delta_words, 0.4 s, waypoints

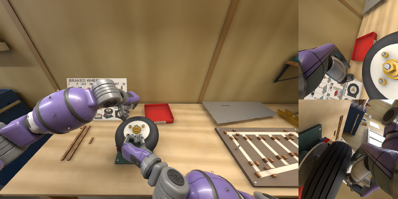R -56 368 258, 0 24 97, -100 0 0, 9, tips 15 30 124, 15 64 125, 6 44 74, -10 40 66. L -94 329 390, -23 92 33, -65 11 -75, 9, tips 15 -30 125, 15 -64 125, 6 -44 74, -10 -40 66. Base. Head 0 34. Camera 1357, 0 56 83, 100 0 0

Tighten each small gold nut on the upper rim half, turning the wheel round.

R left 1 down 2 away 1 close 9t501507499i501494499m500500500r500500499 L right 0 close 1t499501500i500500500m500500500r500500500 B500500500
